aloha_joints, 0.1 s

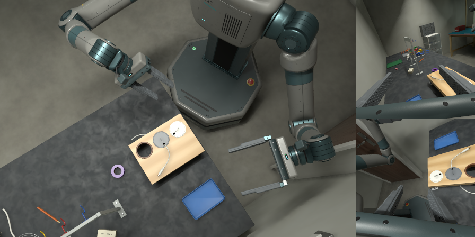R joints 56 36 -38 129 -78 87 33, 430 -49 252, -16 69 -71, 73 -41 -55, 68. L joints 17 30 31 134 83 -85 160, 538 316 310, 73 -65 -22, -68 -72 -11, 128. Torso joints 669. Base. Camera 693 195 1365, -18 -12 -98, -54 84 -1
[0.289, 0.520, 0.549, 2.333, 1.448, -1.492, 2.791, 1.00, 0.980, 0.635, -0.663, 2.248, -1.359, 1.524, 0.573, 0.53, 0.669, 0.000, 0.000, 0.000]

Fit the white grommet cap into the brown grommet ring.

[0.288, 0.520, 0.550, 2.333, 1.449, -1.492, 2.790, 1.00, 1.052, 0.575, -0.770, 2.302, -1.557, 1.551, 0.851, 0.53, 0.669, 0.000, 0.000, 0.001]
